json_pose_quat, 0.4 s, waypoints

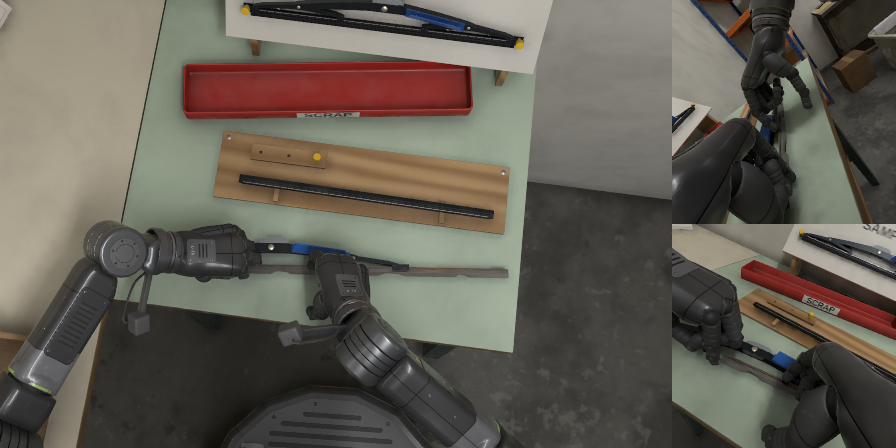R 376 44 26, 0 34 -94, 100 7 2, 36, tips 15 12 124, 15 83 126, 6 43 74, -10 40 66, -21 39 59. L 393 150 14, 4 -29 -96, -14 95 -29, 0, tips 21 -43 80, 18 -46 124, 6 -43 74, -10 -41 66, -23 -38 60. Base. Camera 174 -1 1272, 24 1 -97, 7 -100 0
{"right": {"position": [0.376, 0.044, 0.026], "rotation": [0.119, -0.671, -0.720, -0.127], "gripper": 0.036, "thumb": [0.015, 0.012, 0.124], "index": [0.015, 0.083, 0.126], "middle": [0.006, 0.043, 0.074], "ring": [-0.010, 0.040, 0.066], "little": [-0.021, 0.039, 0.059]}, "left": {"position": [0.393, 0.150, 0.014], "rotation": [0.008, -0.071, 0.986, -0.148], "gripper": 0.000, "thumb": [0.021, -0.043, 0.080], "index": [0.018, -0.046, 0.124], "middle": [0.006, -0.043, 0.074], "ring": [-0.010, -0.041, 0.066], "little": [-0.023, -0.038, 0.060]}, "base": [0.000, 0.000, 0.000]}

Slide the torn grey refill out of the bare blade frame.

{"right": {"position": [0.375, 0.043, 0.020], "rotation": [0.125, -0.673, -0.720, -0.118], "thumb": [0.015, 0.013, 0.124], "index": [0.015, 0.082, 0.126], "middle": [0.007, 0.043, 0.074], "ring": [-0.010, 0.040, 0.065], "little": [-0.021, 0.039, 0.058]}, "left": {"position": [0.398, 0.092, 0.013], "rotation": [0.009, -0.072, 0.986, -0.149], "thumb": [0.022, -0.044, 0.081], "index": [0.017, -0.049, 0.125], "little": [-0.022, -0.038, 0.060]}}
